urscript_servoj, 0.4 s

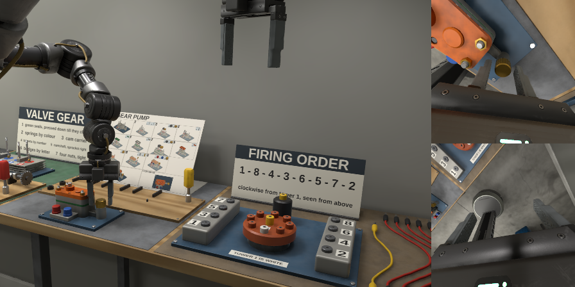R joints -30 147 40 90 -83 46 127, 499 -389 486, 0 0 -100, 0 -100 0, 110. L joints 92 20 -125 111 -57 -10 -123, 437 171 55, -1 0 -100, 86 -51 -1, 44. Torso joints 862. Camera 36 -891 484, 60 77 -22, 79 -61 3
servoj([-0.5323, 2.5609, 0.6956, 1.5654, -1.4509, 0.8056, 2.2218]) # right
rq_move(0) # right
servoj([1.6035, 0.3487, -2.1792, 1.9382, -0.9958, -0.1660, -2.1458]) # left
rq_move(154) # left
set_torso([0.862])

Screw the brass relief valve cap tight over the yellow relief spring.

servoj([-0.5315, 2.5600, 0.6957, 1.5665, -1.4510, 0.8053, 2.2222]) # right
servoj([1.6501, 0.3576, -2.1596, 1.9796, -1.0227, -0.1345, -2.1124]) # left
